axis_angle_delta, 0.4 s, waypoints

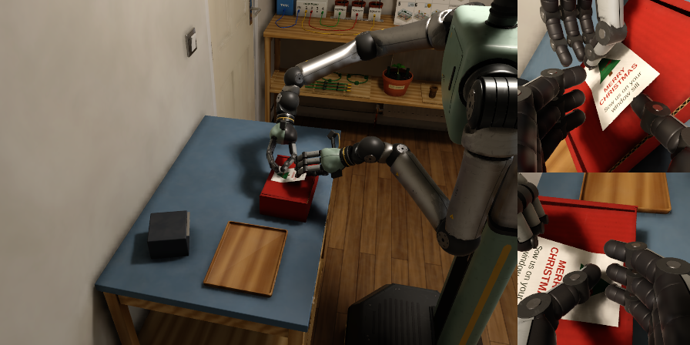R 568 -23 112, -4 79 -61, 99 12 8, 4, tips 0 -12 145, 23 10 147, 0 10 146, -23 7 145. L 487 -4 125, 82 -14 -55, -53 -53 -66, 42, tips 0 34 145, 23 -24 147, 0 -25 147, -23 -24 147. Base. Camera 363 1121 977, 19 -77 -61, -97 -23 -1

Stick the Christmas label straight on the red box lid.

right position: -0.1 -0.1 -0.6; rotation: -0.54 0.82 -0.21 0.4; gripper: 0.4; thumb: 0.0 0.0 0.0; index: 0.0 0.0 0.0; middle: 0.0 0.0 -0.1; ring: 0.0 1.3 0.5
left position: -0.4 0.5 -0.2; rotation: -0.89 0.27 0.37 7.0; gripper: 5.6; thumb: 0.0 0.8 -0.1; index: 0.0 -0.6 0.0; middle: 0.0 -0.5 0.0; ring: 0.0 -0.6 0.0
base: 0.0 0.0 0.0
